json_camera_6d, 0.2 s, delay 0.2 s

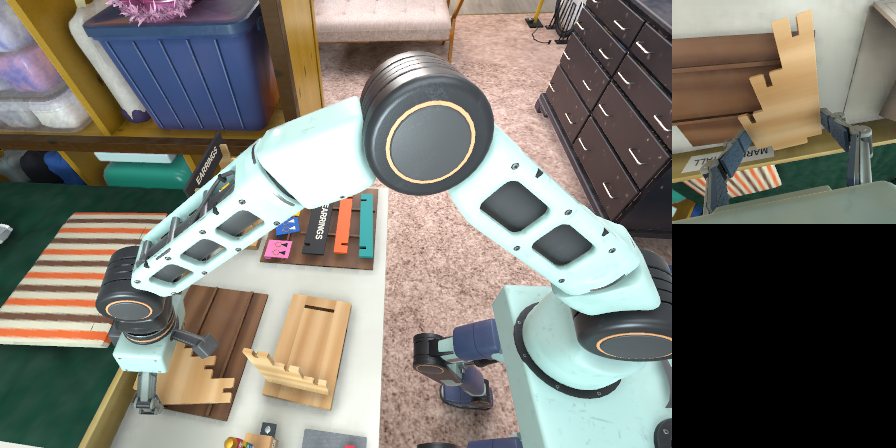R -298 254 580, -24 66 71, 2 74 -67, 112. Base. Camera 642, -7 -63 -77
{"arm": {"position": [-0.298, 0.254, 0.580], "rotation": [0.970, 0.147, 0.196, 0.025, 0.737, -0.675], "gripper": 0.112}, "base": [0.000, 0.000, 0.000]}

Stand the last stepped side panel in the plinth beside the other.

{"arm": {"position": [-0.286, 0.213, 0.576], "rotation": [0.950, 0.312, 0.008, -0.181, 0.571, -0.801], "gripper": 0.101}, "base": [0.000, 0.000, 0.000]}
